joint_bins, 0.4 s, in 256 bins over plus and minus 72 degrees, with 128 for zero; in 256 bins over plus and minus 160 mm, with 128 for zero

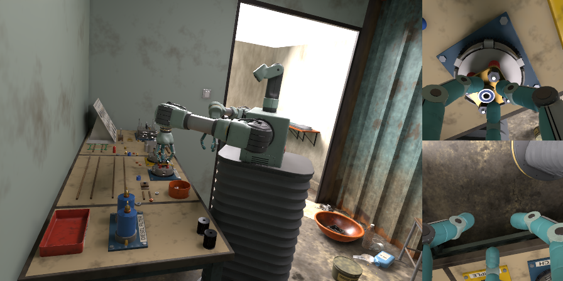R joints 80 69 -74 134 -130 119 123, 351 -313 128, 0 0 -100, 17 99 0, 50, tips 0 -33 147, 28 16 147, -28 16 147. L joints 94 3 -101 74 -112 97 -14, 530 -45 93, -1 1 -100, 58 -82 -1, 22, tips 0 13 146, 18 -10 146, -21 -11 146. Torso joints 389. Base. Camera -29 1157 550, 24 -94 -24, -95 -28 13

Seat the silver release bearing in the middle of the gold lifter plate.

128 128 128 128 128 128 128 90 128 128 128 128 128 128 128 128 128 129 129 128 130 129 129 128 40 128 133 129 126 129 128 132 130 128 128 128 128 128
